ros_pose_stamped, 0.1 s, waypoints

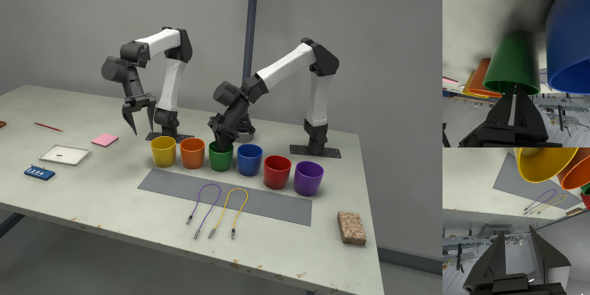R 303 -306 179, 57 41 -71, -56 83 3, 50. L 225 -61 75, 35 -49 -79, 82 58 1, 8. Camera 1130 59 691, -83 -11 -55, -14 99 2
right_pose: {position: {x: 0.3032, y: -0.3057, z: 0.1786}, orientation: {x: -0.264, y: 0.887, z: 0.126, w: 0.357}}
right_gripper: {position: 0.0500}
left_pose: {position: {x: 0.2246, y: -0.0608, z: 0.0748}, orientation: {x: 0.436, y: 0.841, z: -0.145, w: 0.286}}
left_gripper: {position: 0.0078}

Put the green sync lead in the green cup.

right_pose: {position: {x: 0.3278, y: -0.3402, z: 0.1731}, orientation: {x: -0.228, y: 0.896, z: 0.104, w: 0.367}}
left_pose: {position: {x: 0.2226, y: -0.0612, z: 0.0539}, orientation: {x: 0.445, y: 0.854, z: -0.122, w: 0.239}}
left_gripper: {position: 0.0000}
